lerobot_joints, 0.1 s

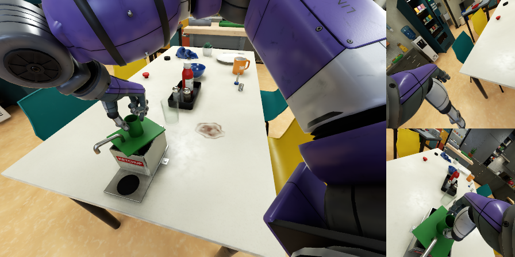R joints 158 26 -112 110 -89 104 -39, 507 -131 161, 0 0 -100, 41 -91 0, 30, tips 15 24 124, 24 70 125, 6 68 125, -10 40 62. L joints 123 69 -52 127 78 -97 53, 477 249 235, 0 0 -100, -100 0 0, 96, tips 15 12 123, 21 -106 124, 4 -106 125, -13 -107 122. Torso joints 253. Base. Head -42 43. Camera 193 -55 399, 54 -49 -68, -67 -74 0
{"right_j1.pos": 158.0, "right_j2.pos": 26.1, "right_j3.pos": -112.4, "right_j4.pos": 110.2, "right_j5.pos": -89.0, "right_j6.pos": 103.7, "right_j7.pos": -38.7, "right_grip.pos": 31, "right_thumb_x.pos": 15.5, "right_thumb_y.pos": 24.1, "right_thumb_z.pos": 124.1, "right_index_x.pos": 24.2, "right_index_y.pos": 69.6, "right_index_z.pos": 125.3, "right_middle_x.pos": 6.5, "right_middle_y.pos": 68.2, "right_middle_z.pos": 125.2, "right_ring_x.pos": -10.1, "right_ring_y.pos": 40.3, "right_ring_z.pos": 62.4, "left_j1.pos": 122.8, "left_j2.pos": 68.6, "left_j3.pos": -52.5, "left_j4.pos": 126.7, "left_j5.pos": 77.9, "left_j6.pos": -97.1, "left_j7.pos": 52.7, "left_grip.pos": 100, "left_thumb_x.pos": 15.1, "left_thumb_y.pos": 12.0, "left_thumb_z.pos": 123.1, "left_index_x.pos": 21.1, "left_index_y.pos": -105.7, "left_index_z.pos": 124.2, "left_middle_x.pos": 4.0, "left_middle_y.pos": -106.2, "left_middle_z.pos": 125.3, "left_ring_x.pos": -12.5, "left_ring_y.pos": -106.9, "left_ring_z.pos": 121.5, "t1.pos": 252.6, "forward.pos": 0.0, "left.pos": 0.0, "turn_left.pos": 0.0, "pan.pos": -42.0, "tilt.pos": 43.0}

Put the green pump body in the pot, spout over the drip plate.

{"right_j1.pos": 158.7, "right_j2.pos": 27.2, "right_j3.pos": -111.9, "right_j4.pos": 111.9, "right_j5.pos": -90.5, "right_j6.pos": 102.9, "right_j7.pos": -41.1, "right_grip.pos": 15, "right_thumb_x.pos": 17.2, "right_thumb_y.pos": 44.9, "right_thumb_z.pos": 118.0, "right_index_x.pos": 22.0, "right_index_y.pos": 57.8, "right_index_z.pos": 122.3, "right_middle_x.pos": 5.8, "right_middle_y.pos": 57.8, "right_middle_z.pos": 121.4, "right_ring_x.pos": -10.1, "right_ring_y.pos": 40.3, "right_ring_z.pos": 59.7, "left_j1.pos": 122.8, "left_j2.pos": 68.6, "left_j3.pos": -52.5, "left_j4.pos": 126.7, "left_j5.pos": 77.9, "left_j6.pos": -97.1, "left_j7.pos": 52.7, "left_grip.pos": 100, "left_thumb_x.pos": 15.1, "left_thumb_y.pos": 12.0, "left_thumb_z.pos": 123.1, "left_index_x.pos": 21.1, "left_index_y.pos": -105.7, "left_index_z.pos": 124.2, "left_middle_x.pos": 4.0, "left_middle_y.pos": -106.2, "left_middle_z.pos": 125.3, "left_ring_x.pos": -12.5, "left_ring_y.pos": -106.9, "left_ring_z.pos": 121.5, "t1.pos": 252.6, "forward.pos": -0.1, "left.pos": -0.2, "turn_left.pos": 0.0, "pan.pos": -42.0, "tilt.pos": 43.0}
